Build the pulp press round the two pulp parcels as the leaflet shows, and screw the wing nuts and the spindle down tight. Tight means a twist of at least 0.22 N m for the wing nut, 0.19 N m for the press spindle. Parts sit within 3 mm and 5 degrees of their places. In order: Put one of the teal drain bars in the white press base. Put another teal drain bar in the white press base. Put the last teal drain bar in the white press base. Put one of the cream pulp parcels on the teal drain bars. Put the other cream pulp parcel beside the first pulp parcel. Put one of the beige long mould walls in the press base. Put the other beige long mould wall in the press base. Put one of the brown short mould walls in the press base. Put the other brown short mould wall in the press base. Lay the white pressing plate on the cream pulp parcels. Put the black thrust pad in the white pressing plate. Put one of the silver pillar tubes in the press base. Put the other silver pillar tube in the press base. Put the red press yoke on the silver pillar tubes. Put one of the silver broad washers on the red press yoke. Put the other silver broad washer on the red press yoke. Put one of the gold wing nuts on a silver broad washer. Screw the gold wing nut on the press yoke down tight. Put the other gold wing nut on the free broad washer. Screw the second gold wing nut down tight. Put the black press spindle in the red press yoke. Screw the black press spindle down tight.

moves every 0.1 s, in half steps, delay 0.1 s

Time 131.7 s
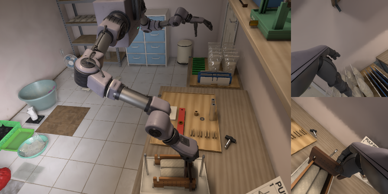C537 R528666366500600500599500489003t515540624i521558625m505557625r488543556l472540551e442583407 L602629613542590491412543520096t515512623i526395624m505394625r484394622l460398603e497625666

R443520452500496502500
R463514469
R482508485
hold
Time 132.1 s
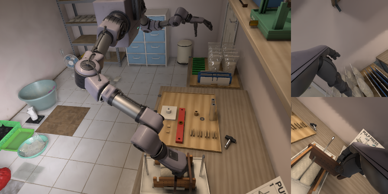C537 R518669356500600500600500491003t515540624i521558625m505557625r488543556l472540551e442585408 L602629614542590491412543520096t515512623i526395624m505394625r484394622l460398603e497625666

hold
hold
R500498500 B499501500
B491504500
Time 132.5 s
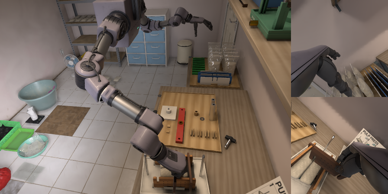C537 R518670356500600500600500491003t515540624i521558625m505557625r488543556l472540551e442586408 L602629614542590491412543520096t515512623i526395624m505394625r484394622l460398603e497625665

B478511500
B465518500
B459521501
B461520501
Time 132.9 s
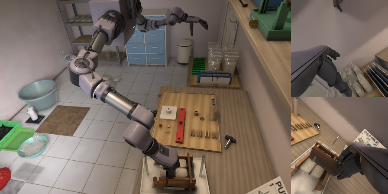C537 R509669364499600500600500491003t515540624i521558625m505557625r488543556l472540551e435586413 L593629621542591491412543520096t515512623i526395624m505394625r484394622l460398603e490625671

B472514500
R505496497500500498500t504529486m500483491 B487507500
hold
hold
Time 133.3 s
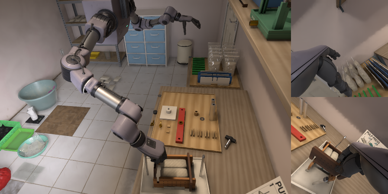C537 R500670372500600500600500491003t515540624i521558625m505557625r488543556l472540551e424585422 L584629629542591491412543520096t515512623i526395624m505394625r484394622l460398603e479625680

hold
hold
hold
hold
